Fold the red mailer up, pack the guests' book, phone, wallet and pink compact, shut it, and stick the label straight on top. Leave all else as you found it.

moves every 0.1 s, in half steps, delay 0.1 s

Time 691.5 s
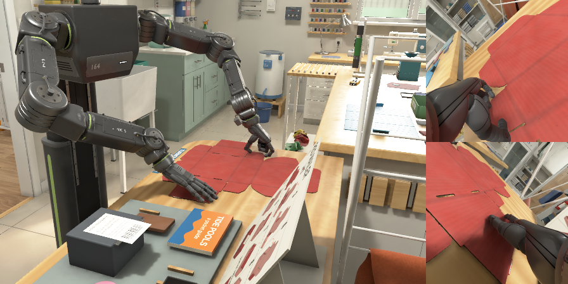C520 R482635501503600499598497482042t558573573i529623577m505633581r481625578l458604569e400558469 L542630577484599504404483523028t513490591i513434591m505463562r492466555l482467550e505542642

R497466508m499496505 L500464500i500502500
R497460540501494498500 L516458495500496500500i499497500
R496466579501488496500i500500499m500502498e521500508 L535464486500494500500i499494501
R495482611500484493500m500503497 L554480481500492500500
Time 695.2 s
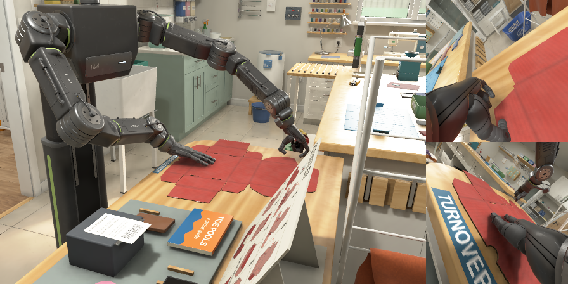C520 R480638561518598504597482514039t558577568i529623578m505633580r481625578l458604569e414576492 L571627568483598501402483504029t513490591i513432592m505463562r492466555l482467550e507546617

Rt498495508r500499501
Rt498494509m501497504
R498514499m501497504r500499501
R498516499t497493510m501496504 L497508500
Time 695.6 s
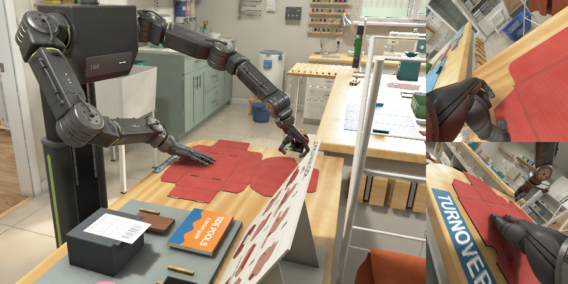C520 R480638561518598505597482513038t558577569i529623578m505633581r480624578l458604569e414576492 L571627568483598501402483504029t513490591i513432592m505463562r492466555l482467550e507546617

R498518499m501496504 L497516500
R498520499494502505500 L497514500
Rt497492510m501496505
Rm501496506
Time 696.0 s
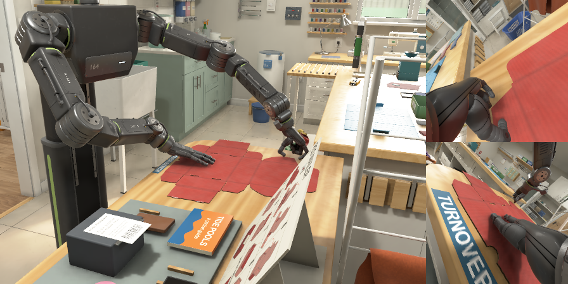C520 R480638561519598506597481513038t558577569i529623578m505632581r480624578l458604569e414576492 L571629568483598501402483504029t513490591i513432592m505463562r492466555l482467550e507547616

Rt498491511m500495506r501499501
Rt498490512m500496505
R497520498m500496505r501499501
Rt497490512r501499502
Rt497489513r501499503 L502502501
Rr500499502 L503502502
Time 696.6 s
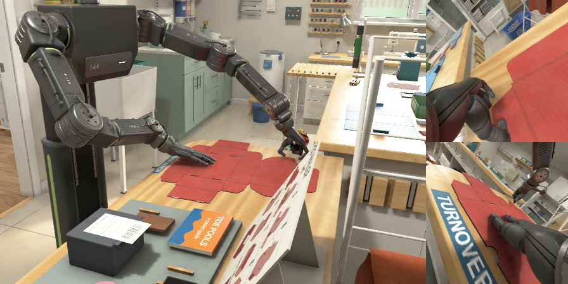C520 R480638561519598506597480513039t558576569i529623578m505632582r481624578l458604569e414577492 L571629568483598501402483504029t513490591i513432592m505463562r492466555l482467550e507547616

Rr500499501
Rt498489512
hold
hold
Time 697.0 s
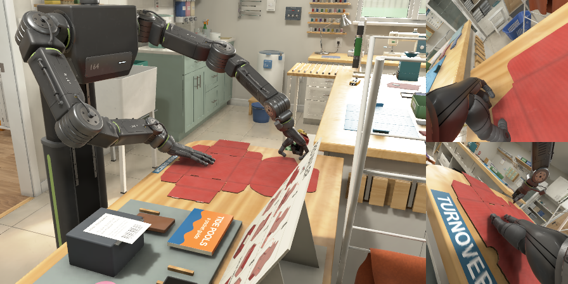C520 R480638561519598506597480513039t558575570i529623578m505632582r481624579l458604569e414577492 L571629569483598501402483504029t513490591i513432592m505463562r492466555l482467550e507547616

Rt497490512m501497505
L497504500
Rt497490513r500499502 L497506500
Rt496490513 L498508499
Rt497489513r501498502 L500506500
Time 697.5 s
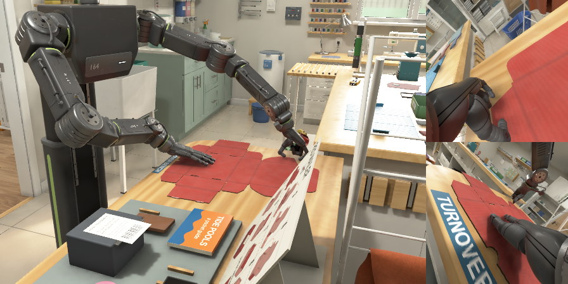C520 R480638561519598506597480513039t558575570i529623578m505632582r481624579l458604569e414577492 L571630569483598501402483504029t513490591i513432592m505463562r492466555l482467550e507548615

Rt499488512 L500506500
L500506500i500499500
Rr500499501 L498508499
Rt498488513r500499502 L498500499
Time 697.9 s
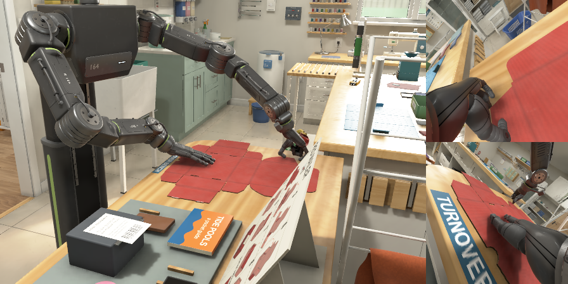C520 R481638561519598506597480513040t558575570i529623578m505632582r481623579l458604569e414577492 L571630569483599501402483504029t513490591i513433590m505463562r492466555l482467550e506548615

Rm500497504r500498503 Li499498501
Li499498502
Rr500498502 L500500500i500498501
Rm500498503
Rt497488513 Li500497501
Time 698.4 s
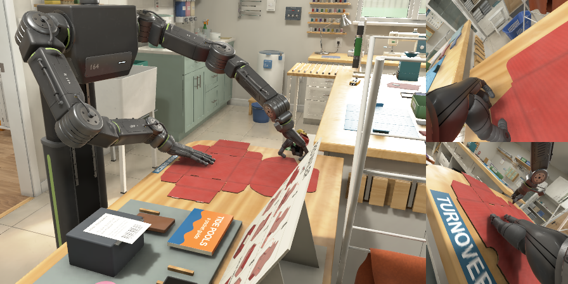C520 R481638561519598506597480513040t558575570i529623578m505631583r481623580l458604569e414577493 L571630569483599501402483504029t513490591i513432591m505463562r492466555l482467550e506548615

L497500500
hold
L494502501i499498501
Rt497489513m501498502r500498502 L492502501
L487502500
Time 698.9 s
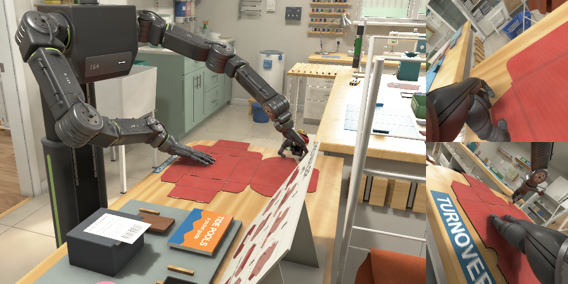C520 R481638561519598506597480513040t558575571i529623578m505631583r481623580l458604569e414577492 L571630569483599501402483504030t513490591i513430591m505463562r492466555l482467550e506548615

Rt496489513m501499501r500498503 L487502500
Rt496488514r500497504 L487502500
Rr500498503 L487504500i500501500
R496522495m501500499 L487504500i500502500
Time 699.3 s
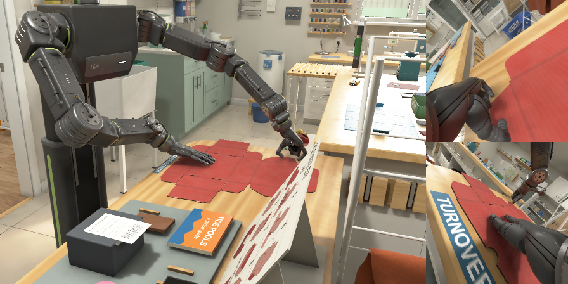C520 R481637561519598506597480513039t557575571i529623578m505631584r481622581l458604569e414577492 L569630569483599501402483504031t513490591i512429592m505463562r492466555l482467550e507547617

Rt496488513r501498502 L487502500
Rm501500498r501499501 L487502500i500502501
Rm501500497 L488502499
Rt495490513m501501496r501500500 L500500500500500500500i500504500
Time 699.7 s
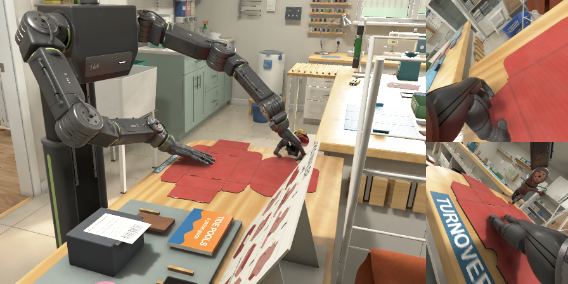C520 R481637561519598506597480513040t557574572i529623578m505631584r481622581l458604569e414576492 L567630569483599501402483504031t513490591i512429591m505463562r492466555l482467550e507547619

Rm501501496 L503502500
Rm500502499 Li501506500
Rm499501501 L498502499
Rt496489512 Li500505500
